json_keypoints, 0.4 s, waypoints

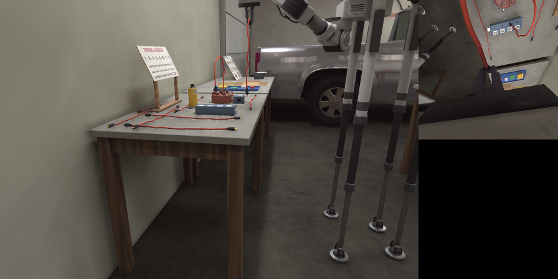R 683 -30 1266, 0 -31 -95, 100 1 0, 14. Base. Camera 490 1558 1102, 26 -92 -31, -96 -26 -3
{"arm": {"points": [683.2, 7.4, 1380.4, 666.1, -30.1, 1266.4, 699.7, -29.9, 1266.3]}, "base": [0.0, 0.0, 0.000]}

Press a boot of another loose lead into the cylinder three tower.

{"arm": {"points": [683.2, 6.9, 1380.6, 673.0, -30.3, 1266.5, 693.0, -30.2, 1266.5]}, "base": [18.6, 71.5, -0.001]}
